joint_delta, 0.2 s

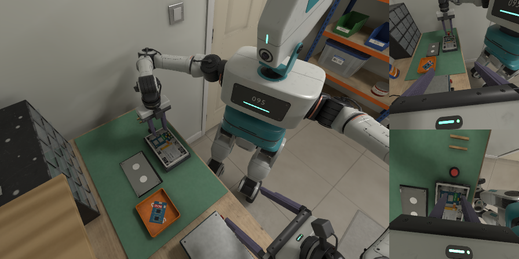R joints 63 79 -47 128 -84 105 -22, 331 -343 964, 0 1 -100, -93 36 0, 44. L joints 117 39 -120 71 -11 84 -91, 481 115 1099, -29 -76 -57, -94 35 0, 128. Torso joints 335. Base. Camera 680 64 1648, -51 -32 -80, -53 85 0

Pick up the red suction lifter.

R471599505480515456397500 L500500500499500500500500 B500500500
